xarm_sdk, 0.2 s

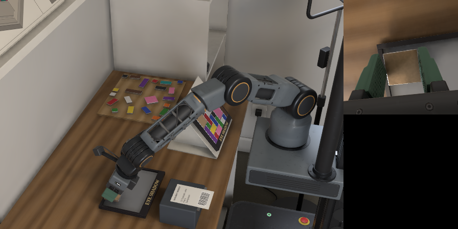R 561 435 54, 48 0 -88, -2 -100 -1, 46. Base. Camera 110 1479 1111, 20 -80 -57, -97 -25 1
arm.set_servo_cartesian([561.4, 435.2, 53.8, -179.3, -28.4, -1.4])
arm.set_gripper_position(418)
base.move(0.0, 0.0, 0.0)

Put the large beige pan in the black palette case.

arm.set_servo_cartesian([562.1, 436.7, 48.6, -179.8, -29.0, -1.2])
arm.set_gripper_position(328)
